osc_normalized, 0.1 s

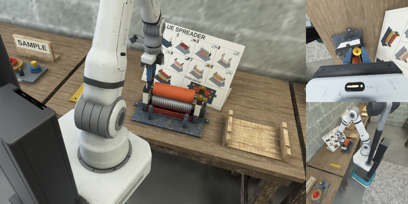R 458 103 156, 0 0 -100, 99 17 0, 25. Base. Camera -274 -363 794, 63 39 -67, 56 -82 6

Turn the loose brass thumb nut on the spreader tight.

[0.003, -0.002, -0.007, 0.003, -0.005, 0.279, 0.71, 0.000, 0.000, 0.000]
